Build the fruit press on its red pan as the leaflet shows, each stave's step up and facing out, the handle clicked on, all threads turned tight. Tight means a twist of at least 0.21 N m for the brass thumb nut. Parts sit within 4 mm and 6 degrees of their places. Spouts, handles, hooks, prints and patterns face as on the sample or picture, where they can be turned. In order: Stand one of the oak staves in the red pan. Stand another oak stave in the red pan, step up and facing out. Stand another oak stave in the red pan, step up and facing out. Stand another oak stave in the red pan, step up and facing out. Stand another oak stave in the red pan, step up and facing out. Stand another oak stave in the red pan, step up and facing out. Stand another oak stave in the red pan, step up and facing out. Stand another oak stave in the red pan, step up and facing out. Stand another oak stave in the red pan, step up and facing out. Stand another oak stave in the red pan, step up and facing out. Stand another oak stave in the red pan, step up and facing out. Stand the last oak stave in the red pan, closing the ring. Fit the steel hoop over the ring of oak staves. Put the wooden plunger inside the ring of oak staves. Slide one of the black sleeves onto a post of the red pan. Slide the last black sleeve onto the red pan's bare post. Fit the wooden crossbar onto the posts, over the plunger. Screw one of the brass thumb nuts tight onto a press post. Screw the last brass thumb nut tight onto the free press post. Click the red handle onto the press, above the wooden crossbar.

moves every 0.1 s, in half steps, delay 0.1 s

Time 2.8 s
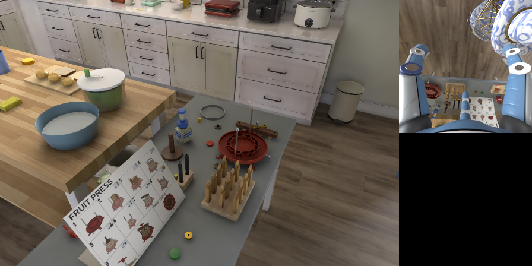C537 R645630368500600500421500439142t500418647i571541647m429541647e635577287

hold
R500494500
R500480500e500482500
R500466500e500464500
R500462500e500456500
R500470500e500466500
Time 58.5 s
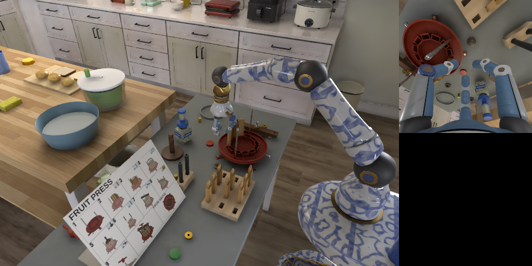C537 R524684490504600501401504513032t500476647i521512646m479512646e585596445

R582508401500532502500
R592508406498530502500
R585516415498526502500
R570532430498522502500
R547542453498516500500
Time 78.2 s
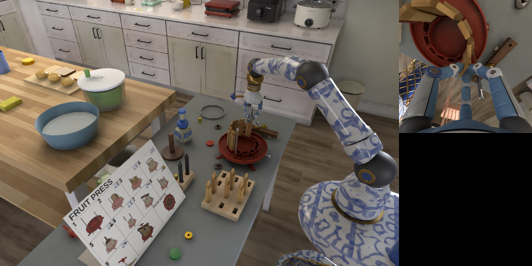C537 R560692527500600495547504588003t500487646i506505643m494505644e591604459

R500510500
R500510500
R500510500
R500510500
R500508500
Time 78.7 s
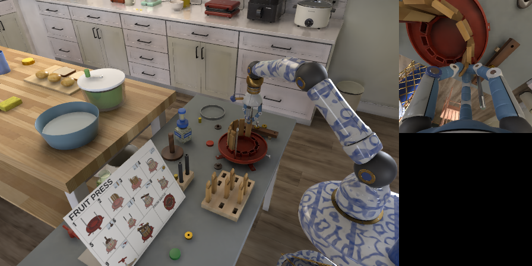C537 R560695527500600495547504588003t500487646i506505643m494505644e591605460

hold
R500500500
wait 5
Rt500514493m511492492
Rt500507497i495496497m505496497
Rt500499500i500500501m500500501
R500500500i501500500m499500500
R500500500t500499500i501501500m499501500
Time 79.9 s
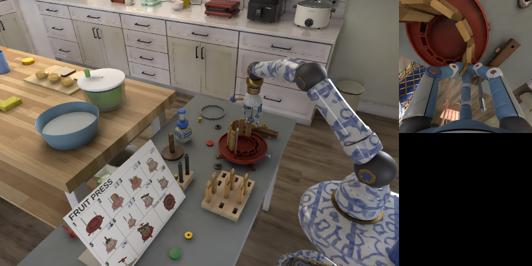C537 R560695527500600495547504588006t500485646i507506644m493506644e590605460

Rt500499499i502501499m498501499
Rt500497500i503501500m497501500
Rt500491500i509504501m490504501
Ri511505502m489505502
Rt500495500i509504502m491504502
Ri507503502
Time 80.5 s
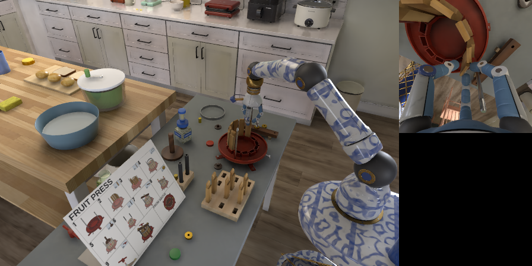C537 R560695527500600495547504588025t500476646i516510645m484510645e590605460

Ri505502502m497501501
Ri505502502
hold
Ri501500500
Ri499499500
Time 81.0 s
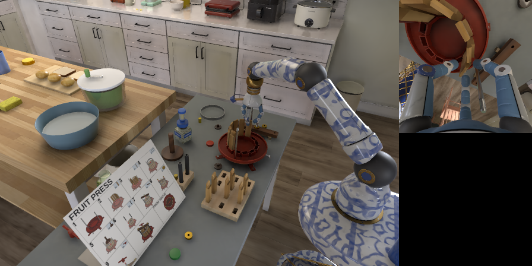C537 R560695527500600495547504588032t500476646i522513647m480512646e590605460

R500492500
R500472500
R502456494500496500500
R508460475500490500500
R519472453500480500500
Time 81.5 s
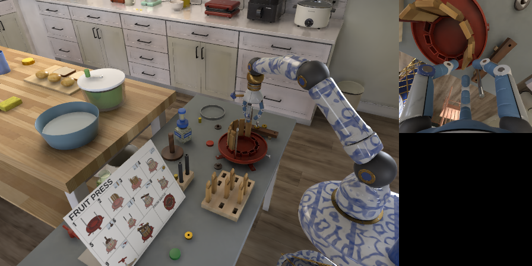C537 R560689526500600495545504589031t500476646i521512647m480512646e591603458

R529484426500466500500
R534494402500456500500
R529498386500448500500
R512498379500440502500
R485498381500434502500
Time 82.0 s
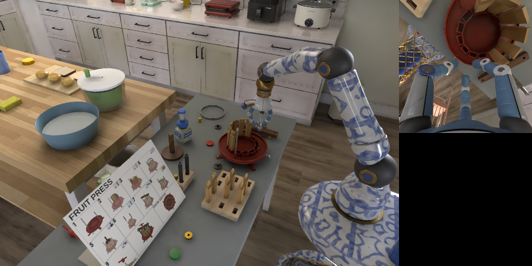C537 R567686503500600496510504599031t500476646i521512647m480512646e599586444

R455498387500432500500
R431498396500432500500
R420500403500434500500
R416498407500436502500
R416498407500436502500
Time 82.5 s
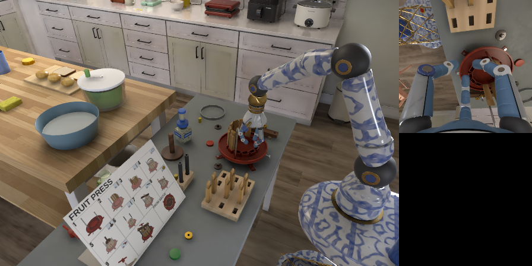C537 R552686475501600498451503587031t500476646i521512647m480512646e601579430

R416498409502436502500
R421504415502440502500
R436520430502450502500
R455534449500464502500
R476540473500482502500
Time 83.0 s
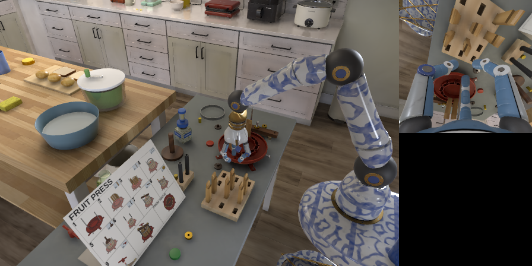C537 R533689454501600500414501551031t500476646i521512647m480512646e595580425

R492534493
R500520500
hold
hold
hold
hold
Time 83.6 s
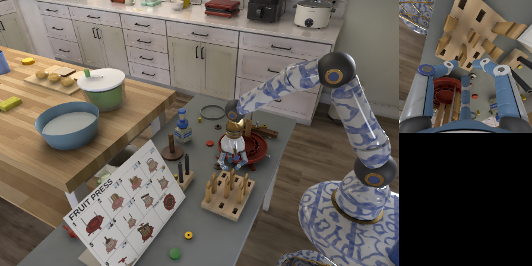C537 R531695452500600500412500547031t500476646i521512647m480512646e591583425

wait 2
R500518500
R500536500
R500542500
R500534500
R500520500
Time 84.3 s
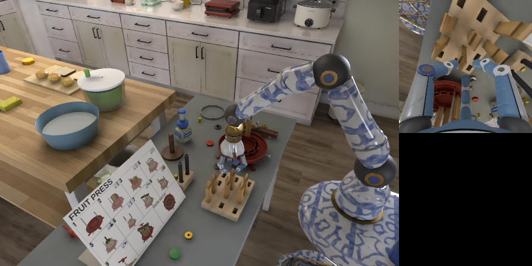C537 R531700452500600500412500547031t500476646i521512647m480512646e588585427

R500506500
hold
Rt500502500i497499500m502499500
Rt500504500i495498500m504498500
R500500500
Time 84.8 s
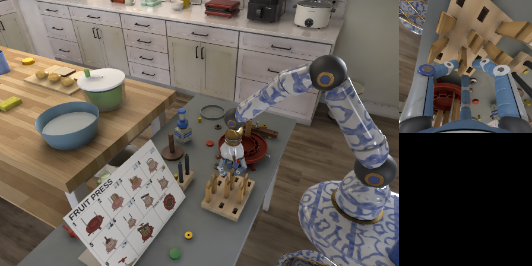C537 R531703452500600500412500547029t500477646i520511647m480511646e587586427

Rt500504500i495497499m504498500
Rt500504500i495497499m504497500
Rt500504500i496497500m504497500
Rt500504500i496498500m504497500
Rt500504500i496498500m504498500
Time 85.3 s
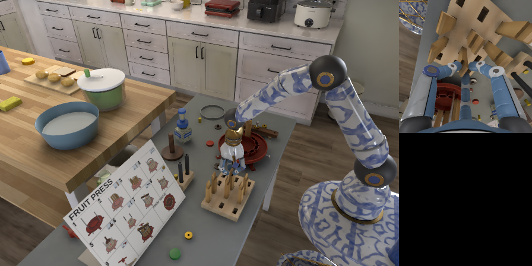C537 R531703452500600500412500547015t500483646i513508646m486508647e587586427

Rt500504500i496497500m504498500
Rt500499500i496497500m505497500
Rt500503499i497497498m504497498
Rt500509495i490494493m510494493
Rt500516492i485491489m514491489
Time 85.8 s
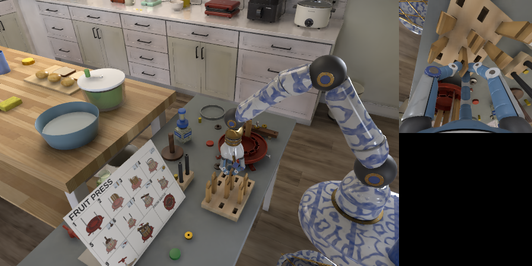C537 R531703452500600500412500547007t500485647i508505646m492506646e587586427

Ri486490489m513490490
Rt500515492i488490491m511490492
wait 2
R500482500i489489491m510489492
R500460500
R502434500
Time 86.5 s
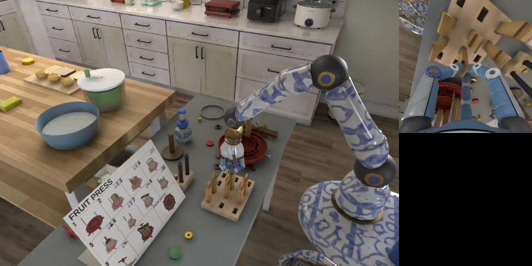C537 R531701452500600500412500547003t500487646i506505644m494505644e587585427

R504418506500498500500
R516414531500486500500
R528422560500474498500i490489492m509489492
R542438588500462498500
R551454605500454498500
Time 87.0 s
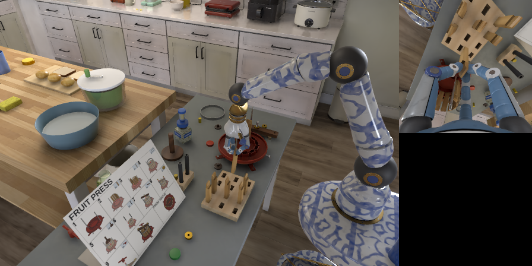C537 R535680461500600500406500535003t500486646i506505644m494505644e597579425

R555462613502450498500
R553464613502450498500i491488492m508488493
R553464613502450496500
R553464613502450496500
R553462613502450498500
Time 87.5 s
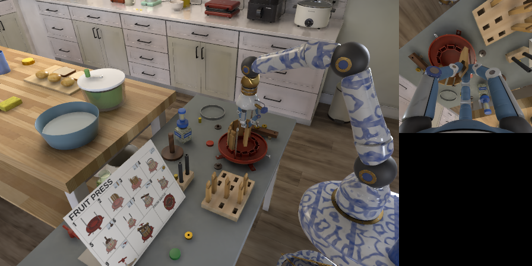C537 R549670490502600501400502491003t500486646i506504644m494504644e603580435

R553462611502450498500
R551466603502454498500
R546472591500460498500t500516491i492488493m507488493
R534490568500470498500
R521514543502480498500
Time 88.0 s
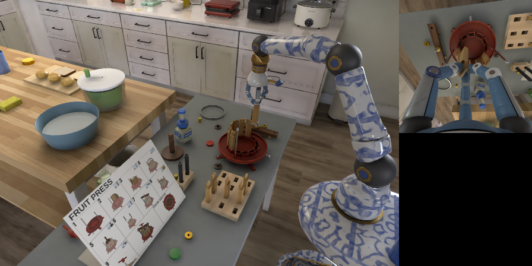C537 R562662517503600501412504452003t500486646i506504644m494504644e606586448

R507552520502490500500
R500582506
R500596502t500517491i493488493m506488494
R500592500
R500570500
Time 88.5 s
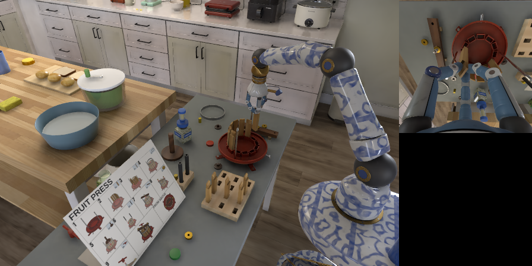C537 R564680521504600502416504446003t500486646i506504644m493504644e606591454

R500546498
R500522500
hold
R500500500i494488494m505488495
hold
hold
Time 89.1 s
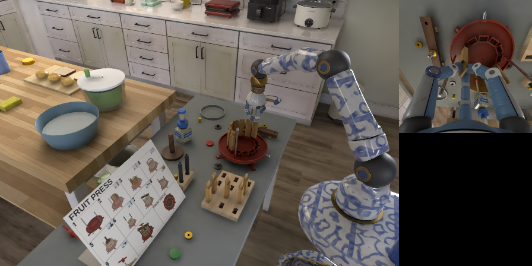C537 R564688521504600502416504446003t500486646i506504644m493504645e604593457

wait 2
R500502500
R502506498500498500500
R502508498500498502500t500518490i495488494
R500508500
R498510500
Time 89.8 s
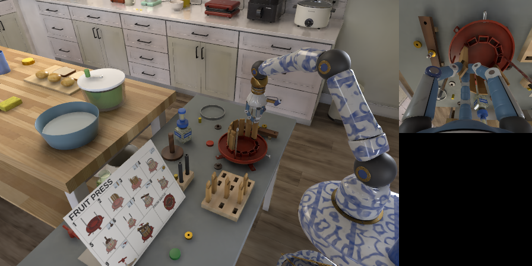C537 R564689520503600502416504446003t500486646i506504645m493504645e605593457

R498512500
R500510500
R500508500
R500510500
R500510500
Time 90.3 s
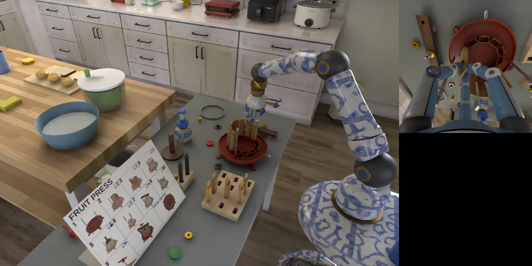C537 R564692520503600502416503446003t500486646i506504645m493504645e604594458

R502510500
R502510500
R500510500
R500510500
R500508500
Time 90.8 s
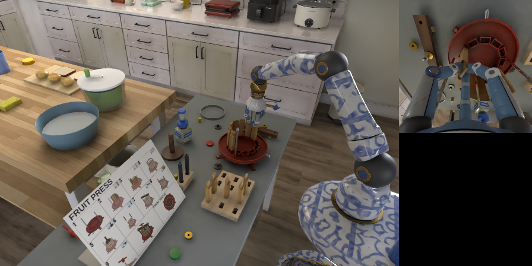C537 R564695520503600502416503446003t500486646i506504645m493504645e604595459

hold
R500500500
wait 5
Rt500510495i497495497m503495497
Rt500501500i499500500m501500500
R500498500t500499500i501500500m499500500
Rt500498500i502500500m498500500
R500500500t500498500i502500500m498500500
Rt500498500i503501500m497501500
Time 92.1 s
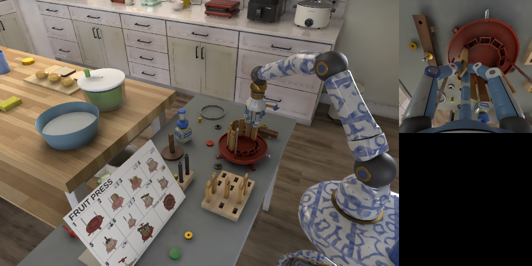C537 R564695520503600502416503446008t500483647i508505645m492505645e604595459

Rt500492500i511506501m489506501
Rt500491499i511506501m489506501
Rt500495500i509505501m491505501
Rt500499500i505503501m495503501
Rt500501500
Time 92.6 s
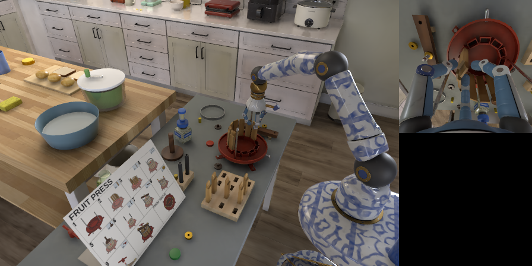C537 R564695520503600502416503446030t500475646i518511646m481511646e604595459

Rt500501500
hold
Ri501500500
hold
R500496500
R500476500
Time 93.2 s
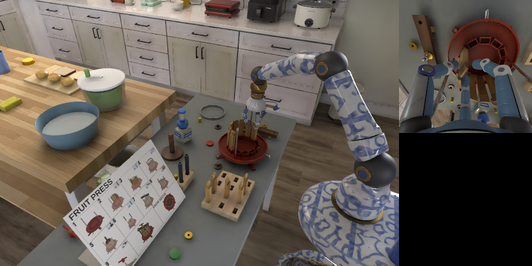C537 R564695520503600502416503446031t500476647i520512646m480512647e604595459

R500458496500498500500
R501458478500486500500
R497470456500472498500
R495484424500452498500
R494492398500436498500
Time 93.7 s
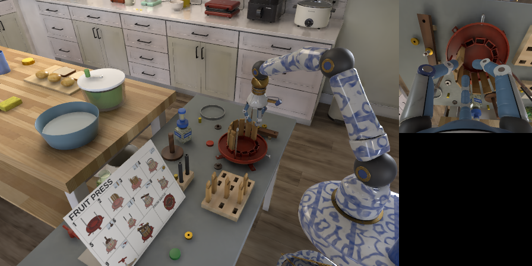C537 R564688516503600503422504438031t500476647i521512646m480512647e606590454

R485496383500426498500
R474498379498420498500
R460500380498418498500
R449498385498416498500
R439498390496416498500
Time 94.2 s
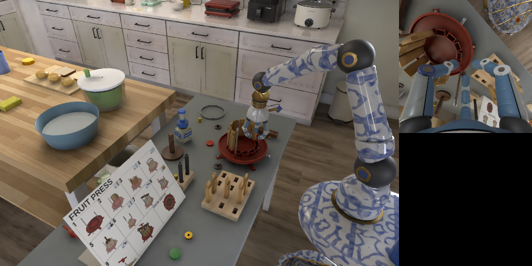C537 R558686487502600504478504403031t500476647i521512646m480512647e610580440

R435498394496416498500
R433498394496418498500
R433498394498418498500
R431498394496418500500
R434500398496420500500
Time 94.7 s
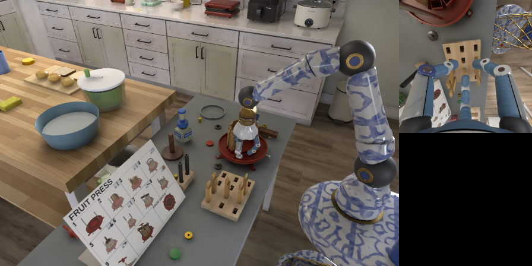C537 R541686458501600503552502415031t500476647i521512646m480512647e606579434

R447516417496434500500
R460532436496452500500
R478538465498472502500
R491536487
R500522498
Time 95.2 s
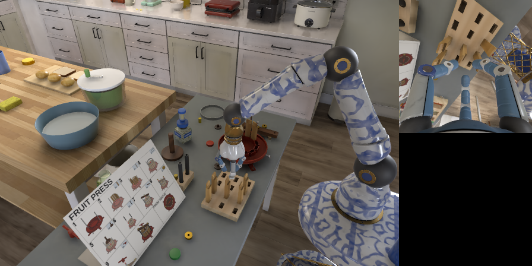C537 R528691438501600501588500453031t500476647i521512646m480512647e597583436

R500508502498500500500
hold
R500500500
hold
hold
hold
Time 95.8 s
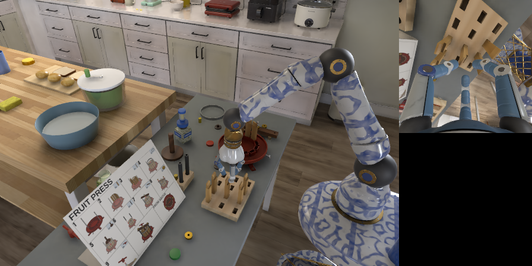C537 R528694438500600500589500454031t500476647i521512646m480512647e595584437

R500512500
R500524500
R500530500
R500530502
R500526502
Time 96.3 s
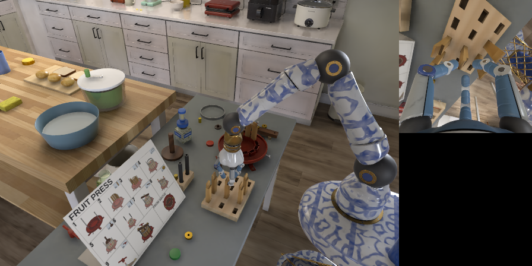C537 R528699438500600500589500454031t500476647i521512646m480512647e593586438

R500520500
R500510500
R500504500
R500500500
Rt500503500i498499500m502499500
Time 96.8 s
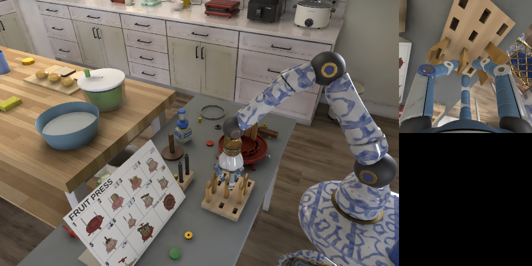C537 R528703438500600500589500454031t500476647i521512646m480512647e591588439

Rt500505500i496498500m504497500
R500500500t500505500m504497500
Rt500505500i496498500m505497500
Rt500505500i496498500m505498500
Rt500505500i496498500m505498500
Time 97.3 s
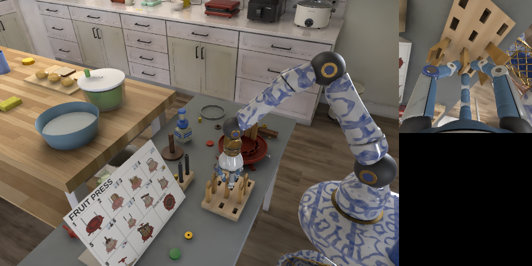C537 R528703438500600500589500454020t500482647i517510647m484509647e591588439

Rt500505500i496498500m505497500
Rt500505500i496497500m505497500
Rt500500499i496497500m501499500
Rt500504498i495497498m506496497
Rt500510495i488493493m513492492
Rt500512494i486492491m515491490
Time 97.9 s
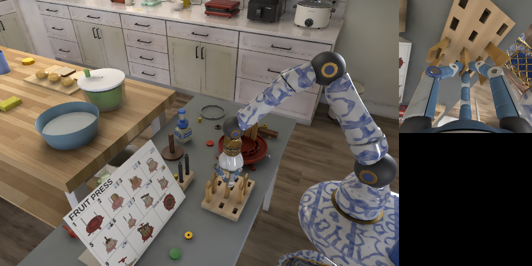C537 R528703438500600500589500454012t500486647i513507647m488507648e591588439

hold
Rt500512494i494494496m513489491
Ri498494498
Rm513488491
hold
R500496500
R500482500i499494498m512487491
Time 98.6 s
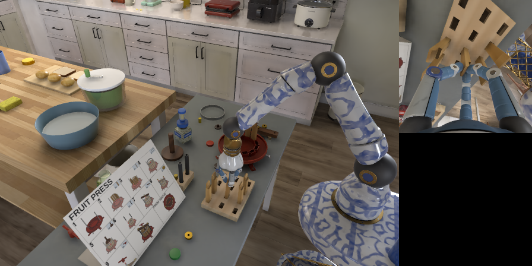C537 R528703438500600500589500454006t500487646i506506644m491508647e591588439

R500462500
R502438500
R504418506500506500500t499514493i498494498m512486490
R508404528500522500500t499516492i496493497m509487492
R513400555502542498500t499517491i495491496m511486491
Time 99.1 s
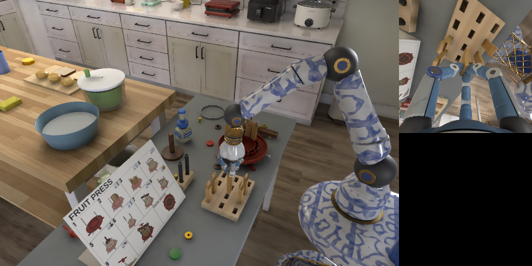C537 R529688439500600500587500451004t500487646i506505644m493506645e597583436

R521410579502560498500t499518490i494491495m511485490
R526420595502572498500t499517491
R528426602502578500500i495491496
R526428603502580500500
R526426603502580500500t499518490i497491496m511485490
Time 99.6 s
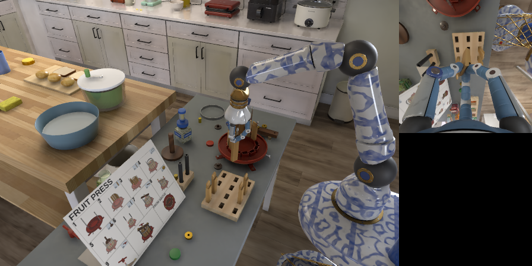C537 R534666462500600502544501410003t500487647i506505644m493505645e607578432

R526426603502578500500
R526428603502578500500
R526438599504576500500
R522468589504566500500t499518490i498491497m510485490
R516504571502554500500
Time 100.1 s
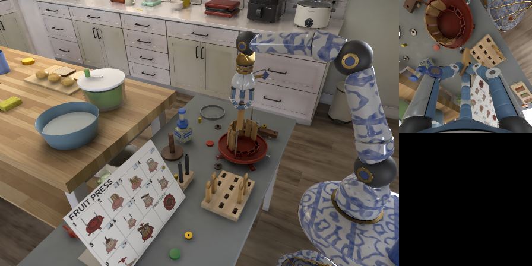C537 R541648488502600503475504403003t500487647i506504644m493505645e607580437

R511554547502536500500
R505594524502518500500t499519489i499491497m509484490
R500618508
R500624504t499519489i500491498m509484491
R500614502502500502500
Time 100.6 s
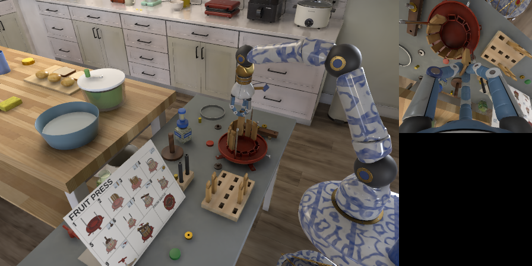C537 R543668497503600503454504411003t500487647i506504644m493505645e604584444

R500596498
R500570498
R500544500
R500520500500500500500
hold
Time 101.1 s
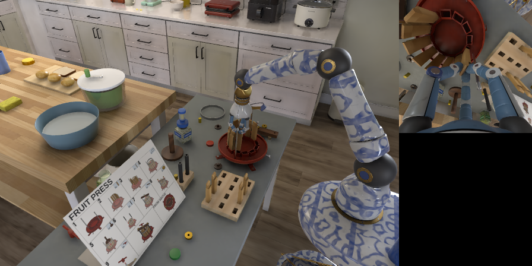C537 R544688497502600504454505412003t500487647i506504644m493505645e600589449

R500502500
R500500500
hold
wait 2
R500500500
R498502502498504496500
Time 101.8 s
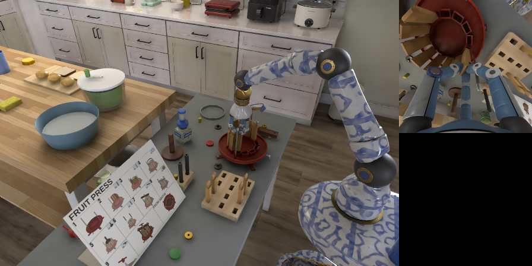C537 R544688497502600504454504412003t500487647i506504644m493505645e600589449

R496506504494508492500
R494508504i500490497m508485491
R496510502498504498500
R498508500
R498510500
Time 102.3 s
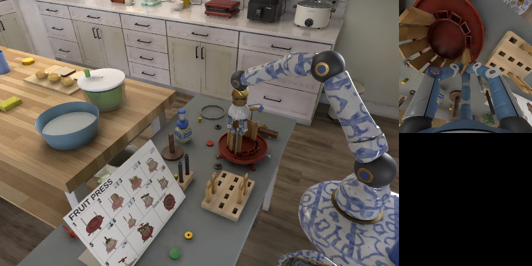C537 R543690498506600501450504414003t500487647i506504644m493505645e597592451

R500510502
R500510500
R500510500
R500510500
R500510500
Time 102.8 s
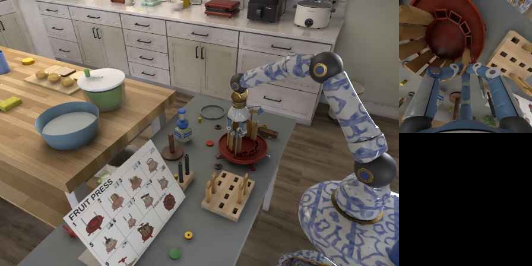C537 R543693498506600501450504414003t500487647i506504644m493505645e597593452

R500510500
R500510500
R502510500
hold
R500500500
